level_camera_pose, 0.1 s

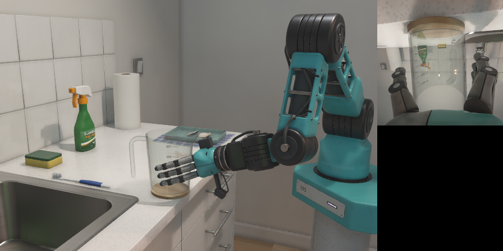R -29 322 883, -83 32 46, -48 1 -87, 106, tips 0 -73 116, 19 65 121, 0 65 121, -19 68 120. Camera 395, 0 24 97, 100 0 0
R493581471417532546452501413106t500500500i500500500m500500500r500500500

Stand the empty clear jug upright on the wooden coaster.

R497578469t500494496i500509496m500509496r500506496
